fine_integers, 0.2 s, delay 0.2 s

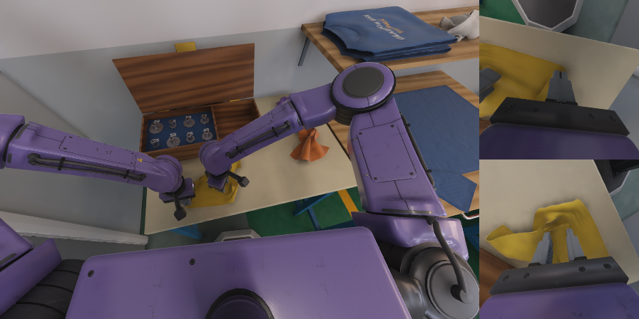R 343 35 25, 0 -1 -100, -92 39 0, 29. L 293 165 32, -6 -1 -100, -12 99 0, 2. Base. Head -6 60. Camera 116 -6 607, 49 -5 -87, -10 -100 0
34304,3527,2529,17296,-26140,60,2929,29310,16515,3207,1848,-30793,78,215,0,0,0,-984,10501

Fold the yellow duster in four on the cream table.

34228,3751,1459,17313,-26177,10,2930,29297,16469,3225,1850,-30792,77,539,10,0,2,-992,10499
